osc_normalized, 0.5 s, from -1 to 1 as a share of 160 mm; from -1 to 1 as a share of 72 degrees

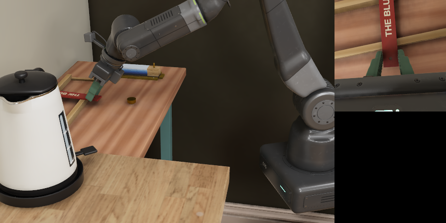R 657 -217 33, 44 -26 -86, -51 -86 0, 30. Camera 743 1129 620, -20 -88 -44, -97 23 -2

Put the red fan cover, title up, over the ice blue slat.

[-0.143, -0.070, 0.235, -0.005, -0.001, 0.007, 1.00]
